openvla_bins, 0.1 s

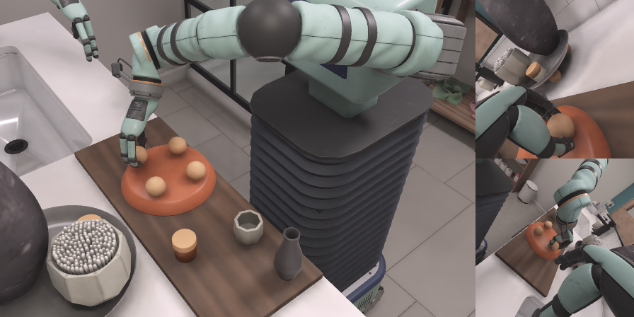R -321 -239 994, -1 74 68, 55 57 -61, 81, tips 13 -10 103, 18 89 104, 3 90 105. L -196 -8 930, -1 74 67, 22 -66 72, 30, tips 13 -18 104, 18 -61 105, 3 -60 105. Base. Camera 696, 0 -74 -68

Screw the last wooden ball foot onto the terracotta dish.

128 128 128 128 128 128 255 128 128 128 128 128 128 128 128 128 128 129 128 128 128 128 48 128 128 128 128 127 129 128 128 128 128 128 128
